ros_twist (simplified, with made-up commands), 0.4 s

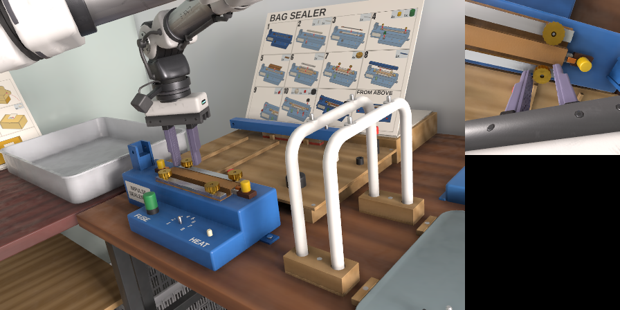R 644 100 63, 0 0 -100, -33 94 0, 31. Base. Camera 113 -473 328, 71 62 -33, 60 -78 -15

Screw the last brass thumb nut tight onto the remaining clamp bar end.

twist: {linear: {x: 0.000, y: 0.000, z: 0.000}, angular: {x: 0.00, y: 0.00, z: 0.81}}
gripper: {position: 0.031}
cmd_vel: {linear: {x: 0.000, y: 0.000}, angular: {z: 0.000}}
